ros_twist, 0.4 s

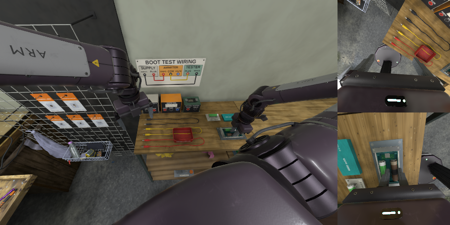R 231 -557 34, 0 0 -100, -88 47 0, 23. L 437 -78 237, 0 0 -100, 0 -100 0, 110. Base. Camera 122 -44 615, 57 -34 -75, -51 -86 0

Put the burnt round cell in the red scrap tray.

right_twist: {linear: {x: 0.000, y: 0.002, z: -0.022}, angular: {x: 0.01, y: 0.01, z: 0.00}}
right_gripper: {position: 0.023}
left_twist: {linear: {x: 0.000, y: 0.000, z: 0.000}, angular: {x: 0.00, y: 0.00, z: 0.00}}
left_gripper: {position: 0.110}
cmd_vel: {linear: {x: 0.000, y: 0.000}, angular: {z: 0.000}}
